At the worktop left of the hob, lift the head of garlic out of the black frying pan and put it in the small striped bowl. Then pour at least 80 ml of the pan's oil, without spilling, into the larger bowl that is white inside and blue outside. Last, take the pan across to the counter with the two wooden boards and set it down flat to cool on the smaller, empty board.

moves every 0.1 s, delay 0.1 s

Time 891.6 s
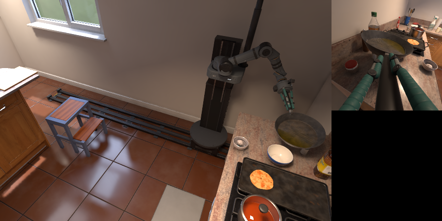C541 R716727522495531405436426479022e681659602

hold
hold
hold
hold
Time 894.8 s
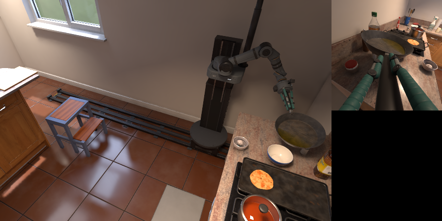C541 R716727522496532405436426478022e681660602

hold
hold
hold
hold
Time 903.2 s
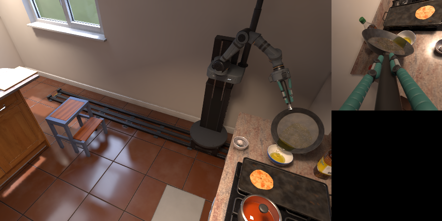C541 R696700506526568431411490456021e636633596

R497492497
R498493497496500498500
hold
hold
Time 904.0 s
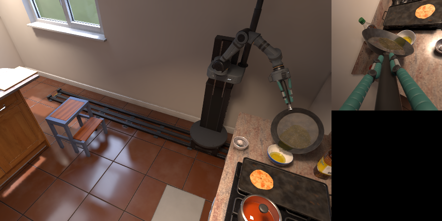C541 R695699505526569432410491456021e635632596

hold
hold
hold
hold
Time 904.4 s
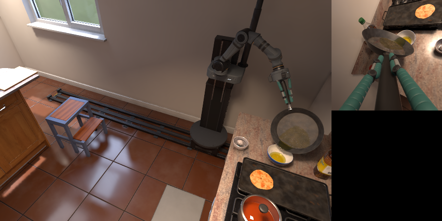C541 R695699505526569432410491457021e635632596

hold
hold
hold
hold
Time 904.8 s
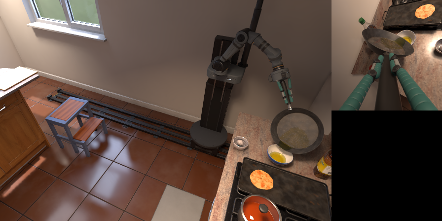C541 R695699505526569432410491457021e635632596

hold
hold
hold
hold
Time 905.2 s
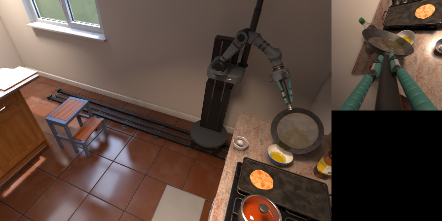C541 R695699505526569432410491457021e635632596

hold
hold
hold
hold
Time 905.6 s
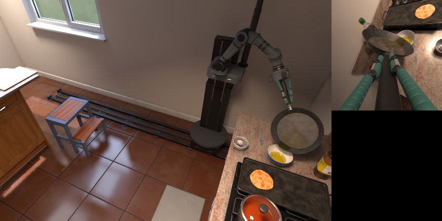C541 R695699505526569432410491457021e635632596

hold
hold
hold
hold
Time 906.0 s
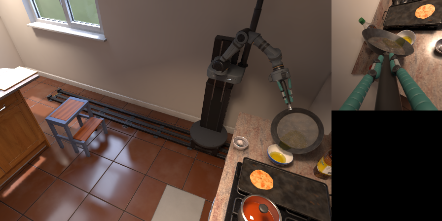C541 R695699505526569432410491457021e635632596

hold
hold
hold
hold
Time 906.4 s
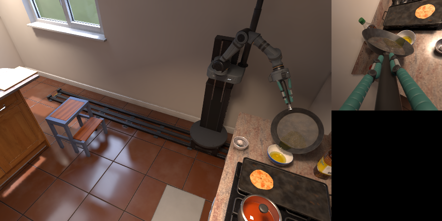C541 R695699505526569432410491457021e635632596

hold
hold
hold
hold
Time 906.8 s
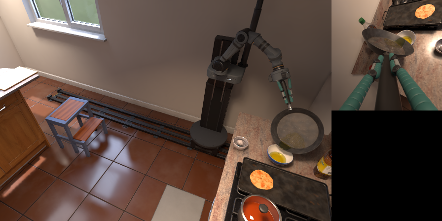C541 R695699505526569432410491457021e635632596

hold
hold
hold
hold
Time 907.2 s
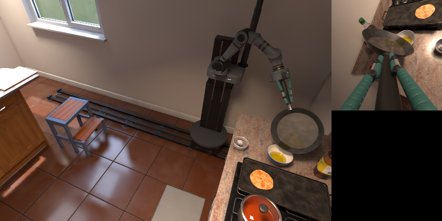C541 R695699505526569432410491457021e635632596

hold
hold
hold
hold
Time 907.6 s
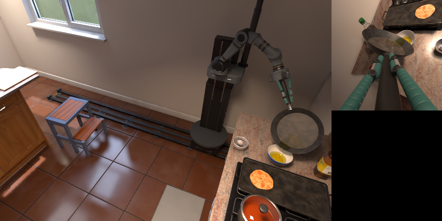C541 R695699505526569432410491457021e635632596

hold
hold
hold
hold
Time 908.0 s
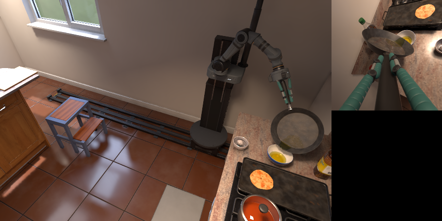C541 R695699505526569432410491457021e635632596

hold
hold
hold
hold
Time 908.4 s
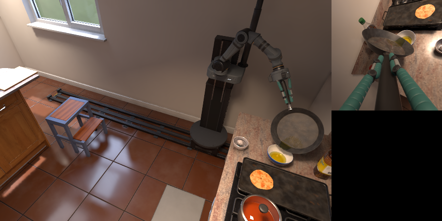C541 R695699505526569432410491457021e635632596

hold
hold
hold
hold
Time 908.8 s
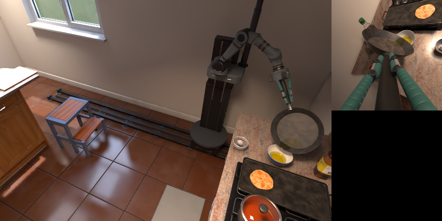C541 R695699505526569432410491457021e635632596

hold
hold
hold
hold
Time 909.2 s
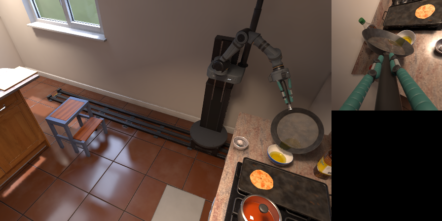C541 R695699505526569432410491457021e635632596

hold
hold
hold
hold
